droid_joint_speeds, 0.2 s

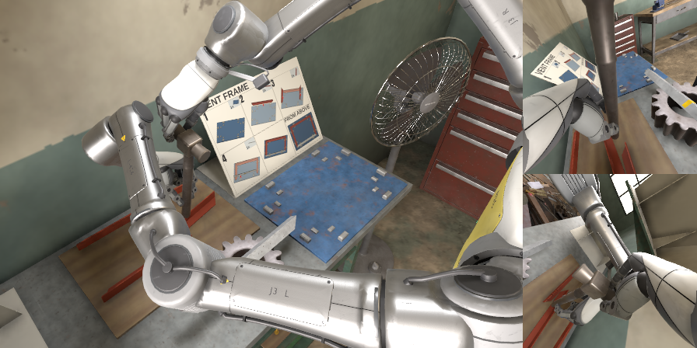R joints 140 19 -144 89 53 19 62, 682 154 378, 42 -3 -91, 6 100 0, 14, tips 15 29 134, 16 70 135, 7 48 67, -11 47 60. L joints 68 34 -40 61 103 -96 -51, 702 152 176, -26 2 -97, 6 100 0, 6, tips 16 -35 134, 17 -65 135, 7 -48 67, -11 -47 60. Torso joints 781. Base. Camera 178 543 834, 44 -58 -68, -79 -61 0

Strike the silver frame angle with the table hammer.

[0.01, -0.01, -0.01, -0.02, 0.00, 0.02, 0.01, 0.86, -0.005, -0.041, 0.005, -0.004, 0.042, 0.006, 0.000, 0.000, 0.000, 0.000, 0.000, 0.000, -0.01, 0.01, 0.00, 0.02, 0.00, 0.00, 0.01, 1.00, 0.000, 0.000, 0.000, 0.000, 0.000, 0.000, 0.000, 0.000, 0.000, 0.000, 0.000, 0.000, 0.000, 0.000, 0.000, 0.00]
